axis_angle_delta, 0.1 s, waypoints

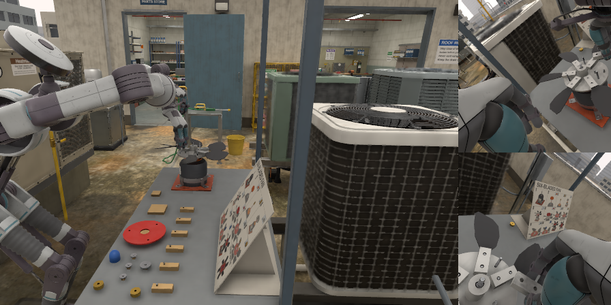R 663 79 233, -1 0 -100, 44 -90 -1, 18, tips 21 39 153, 33 78 155, 9 78 154. L 638 414 329, 0 0 -100, -89 46 0, 27, tips 21 -35 153, 34 -81 155, 9 -82 155. Base. Camera 752 -1294 637, 10 94 -31, 99 -10 2

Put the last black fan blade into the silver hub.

right position: -0.4 2.3 -0.9; rotation: 0.04 0.05 1.00 2.2; gripper: 0.4; thumb: 0.3 2.5 -0.9; index: -0.2 -1.3 -0.4; middle: -0.1 -1.2 -0.5
left position: -0.1 0.0 0.1; rotation: 0.07 -0.10 0.99 0.3; gripper: 2.6; thumb: 0.0 0.0 0.0; index: 0.0 -0.1 0.0; middle: 0.0 0.1 0.0
base: 0.0 -0.1 0.0
